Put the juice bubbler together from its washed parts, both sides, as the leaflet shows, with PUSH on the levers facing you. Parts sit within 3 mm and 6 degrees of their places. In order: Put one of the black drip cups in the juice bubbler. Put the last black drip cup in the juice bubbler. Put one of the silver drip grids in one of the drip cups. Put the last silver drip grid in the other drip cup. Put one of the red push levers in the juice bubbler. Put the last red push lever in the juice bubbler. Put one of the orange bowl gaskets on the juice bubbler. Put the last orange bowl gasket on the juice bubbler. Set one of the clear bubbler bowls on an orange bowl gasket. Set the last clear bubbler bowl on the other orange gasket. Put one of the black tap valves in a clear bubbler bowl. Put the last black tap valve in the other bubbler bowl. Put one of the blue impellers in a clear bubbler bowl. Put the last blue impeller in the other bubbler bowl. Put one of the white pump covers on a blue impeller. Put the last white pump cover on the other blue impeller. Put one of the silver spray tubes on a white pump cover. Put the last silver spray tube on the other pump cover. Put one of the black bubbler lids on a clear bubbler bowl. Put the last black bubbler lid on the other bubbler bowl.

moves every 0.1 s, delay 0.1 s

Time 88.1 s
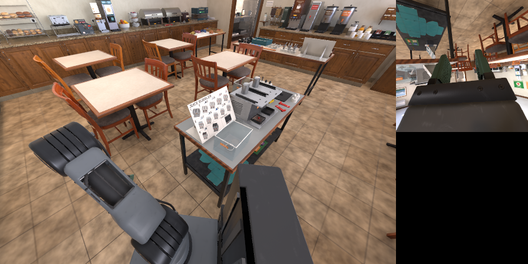C542 R404679355510577563401501516050e426562307 E417543

B567495429
B565495430
B562495433
B559496438
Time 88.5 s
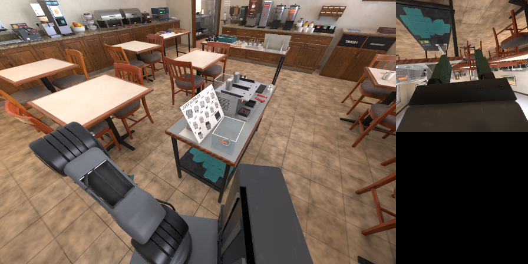C542 R404679355511577563401501516050e424562309 E417543

B556496442
B552496446
B547497450
B542497457
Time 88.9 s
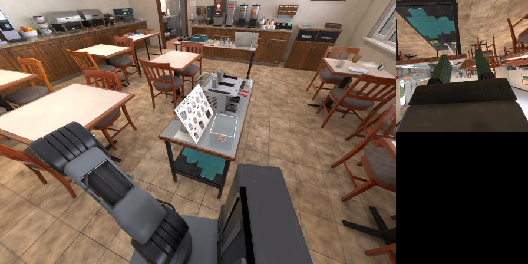C542 R404679355511577563401501516050e425562308 E417543

B539498462
B534498468
R500500499 B528499474
B522499479
